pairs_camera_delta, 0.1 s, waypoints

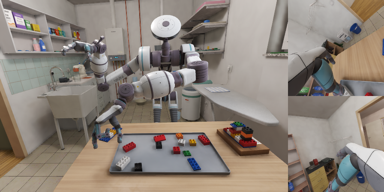R -402 -247 826, 13 76 -64, -87 -23 -45, 119, tips 21 -14 152, 30 130 154, 6 130 155. L -168 213 629, 16 97 -17, 89 -7 44, 60, tips 22 -3 153, 21 -112 155, 9 -54 93. Camera 482, -5 -95 -29

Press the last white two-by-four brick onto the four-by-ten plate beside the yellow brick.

R: position x=+0 y=+0 z=+0 rotation rx=-0.1 ry=-0.3 rz=-0.1 thumb thumb_x=+0 thumb_y=+0 thumb_z=+0 | L: position x=+11 y=+12 z=-32 rotation rx=-1.5 ry=-7.6 rz=-2.2 thumb thumb_x=+0 thumb_y=+0 thumb_z=+0 index index_x=+0 index_y=+0 index_z=+0 middle middle_x=+0 middle_y=+0 middle_z=+0
